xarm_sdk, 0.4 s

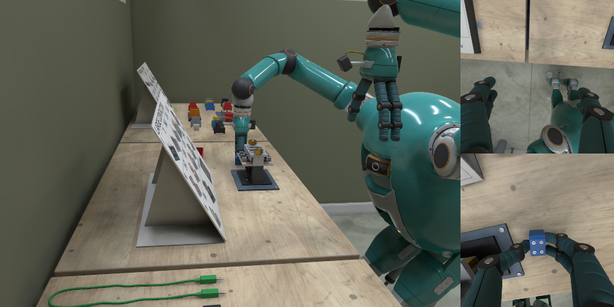R 539 -185 32, -1 0 -100, -18 -98 0, 17, tips 0 -17 144, 12 17 146, -12 17 146. L 375 315 274, 0 0 -100, 0 -100 0, 126, tips 0 75 145, 12 -74 147, -12 -74 147. Base. Camera 761 980 443, -15 -94 -32, -99 15 3
right.set_servo_cartesian([539.1, -184.6, 31.9, 179.8, 0.5, -10.2])
right.set_gripper_position(116)
right.move_thumb(0.0, -16.9, 144.2)
right.move_index(11.5, 17.3, 146.3)
right.move_middle(-11.5, 17.4, 146.2)
left.set_servo_cartesian([374.6, 315.4, 274.4, -179.9, 0.0, 0.1])
left.set_gripper_position(850)
left.move_thumb(0.0, 75.1, 145.4)
left.move_index(11.5, -74.1, 146.5)
left.move_middle(-11.5, -74.1, 146.5)
base.move(0.0, 0.0, 0.0)

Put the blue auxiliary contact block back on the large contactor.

right.set_servo_cartesian([539.2, -184.5, 50.7, 179.9, 0.4, -10.2])
right.set_gripper_position(17)
right.move_thumb(0.0, 17.0, 124.3)
right.move_index(11.5, -11.1, 131.9)
right.move_middle(-11.5, -10.2, 133.0)
left.set_servo_cartesian([374.4, 315.3, 274.2, -179.9, 0.0, 0.1])
